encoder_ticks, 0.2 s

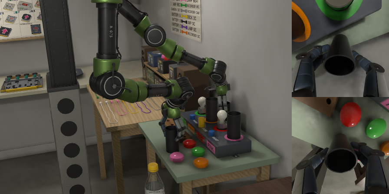R joints -16 -14 96 38 -93 73, 313 -83 73, 0 0 -100, 53 -85 0, 50, tips 0 -34 145, 12 33 147, -12 34 147. L joints -16 37 27 -47 -56 -77, 666 118 72, 11 -6 -99, 50 86 0, 50, tips 0 34 145, 12 -34 147, -12 -33 147. Torso joints 815. Base. Camera -149 -1471 713, 24 92 -30, 96 -27 -6
1863,1888,3136,2484,990,2874,50,0,-34,145,12,33,147,-12,34,147,1866,2470,2350,1515,1412,1173,50,0,34,145,12,-34,147,-12,-33,147,815,0,0,2048

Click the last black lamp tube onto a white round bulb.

1863,1889,3158,2485,972,2888,34,0,-12,140,12,16,143,-12,17,143,1866,2444,2419,1536,1374,1144,35,0,12,139,12,-17,143,-12,-16,143,815,0,0,2048
